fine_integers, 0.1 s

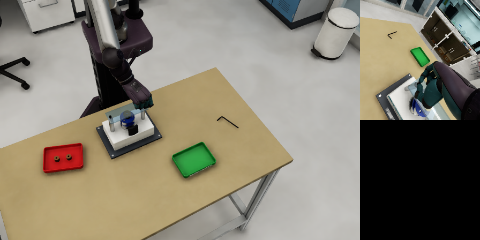R 509 -30 153, -1 0 -100, 86 50 -1, 0, tips 18 35 105, 19 55 107, 7 45 63, -10 42 56, -22 42 51. Base. Camera 1347 -325 1255, -52 29 -80, 43 90 5
50947,-2952,15301,-15581,-27135,47,0,1750,3536,10536,1881,5464,10736,666,4528,6284,-1016,4246,5612,-2196,4195,5097,0,0,0

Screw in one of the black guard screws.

50708,-3079,15143,-20577,-23637,23,0,1878,4284,10169,2053,4595,10226,666,4517,6290,-1018,4328,5572,-2151,4177,5094,-6,11,0
